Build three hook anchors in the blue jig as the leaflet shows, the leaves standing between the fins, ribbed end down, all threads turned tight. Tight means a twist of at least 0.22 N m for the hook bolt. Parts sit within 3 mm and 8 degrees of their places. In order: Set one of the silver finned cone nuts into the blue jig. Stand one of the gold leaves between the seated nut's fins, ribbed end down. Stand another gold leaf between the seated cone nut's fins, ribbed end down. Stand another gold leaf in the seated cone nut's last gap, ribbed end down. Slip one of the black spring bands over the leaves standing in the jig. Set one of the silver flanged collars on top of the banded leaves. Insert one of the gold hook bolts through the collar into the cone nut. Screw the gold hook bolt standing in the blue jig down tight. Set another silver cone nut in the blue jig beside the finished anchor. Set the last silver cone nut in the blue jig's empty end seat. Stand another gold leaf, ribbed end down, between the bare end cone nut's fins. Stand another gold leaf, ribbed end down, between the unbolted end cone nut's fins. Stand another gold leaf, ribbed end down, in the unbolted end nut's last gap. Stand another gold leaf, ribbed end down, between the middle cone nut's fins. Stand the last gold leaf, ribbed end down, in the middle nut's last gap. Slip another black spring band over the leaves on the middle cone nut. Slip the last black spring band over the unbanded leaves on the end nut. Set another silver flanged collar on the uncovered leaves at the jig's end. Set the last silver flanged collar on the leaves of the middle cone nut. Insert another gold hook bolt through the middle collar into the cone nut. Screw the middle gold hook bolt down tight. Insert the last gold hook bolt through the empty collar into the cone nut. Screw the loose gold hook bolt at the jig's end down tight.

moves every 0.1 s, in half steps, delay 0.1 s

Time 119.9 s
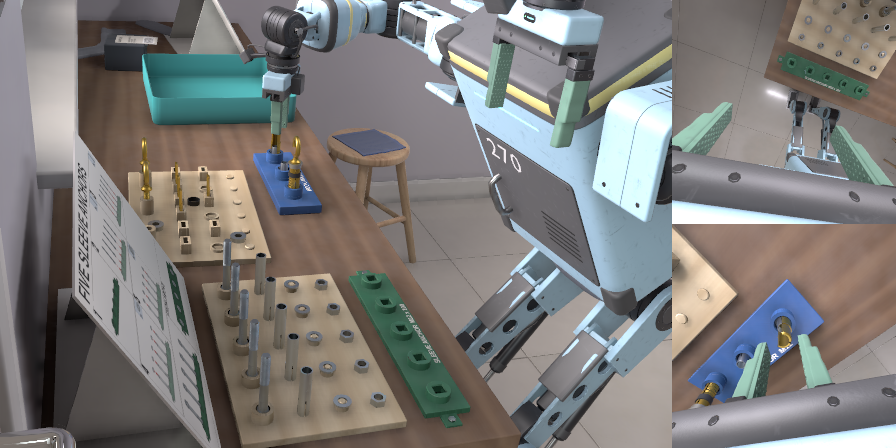C528 R482647631501600500523500597032e541593680 L558570451501600500458501591110e633527434

R476474478500492500500
R454484460500486500500
R430494440500480500500
R412498423500474500500
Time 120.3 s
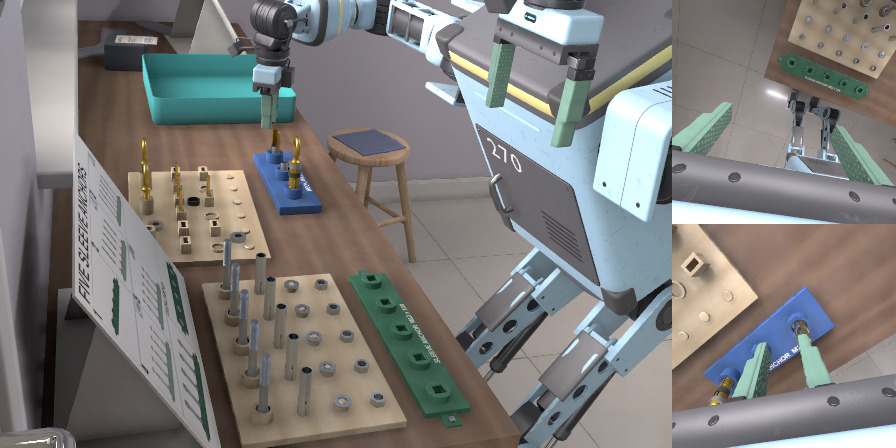C528 R475643625501600500516500599032e534591677 L558570451501600500458501591110e633527434

R404500415501472502500e395476429
R403500413501472502500e400474418
R403500413501472502500e408478410
R404502415501470502500e416488403
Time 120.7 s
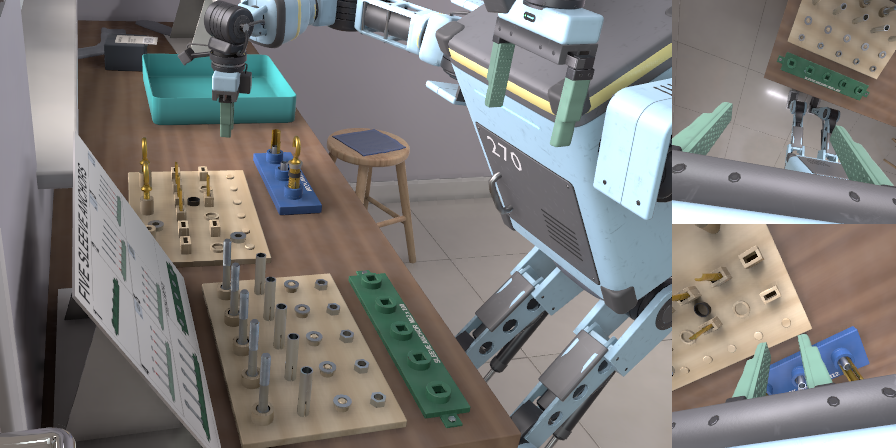C528 R455643607501600500496500600032e513586662 L558570451501600500458501591110e633527434

R412500423501474502500e430490405
R427500435501478502500
R449506458499486503500
R472514478498492501500
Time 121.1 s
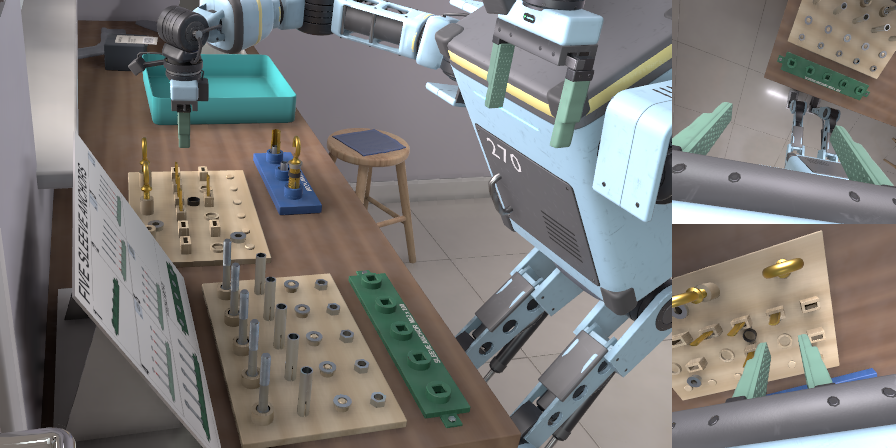C528 R438643591500600500478500598032e497584642 L558570451501600500458501591110e633527434

R489512493
hold
R499500503501500502500
hold
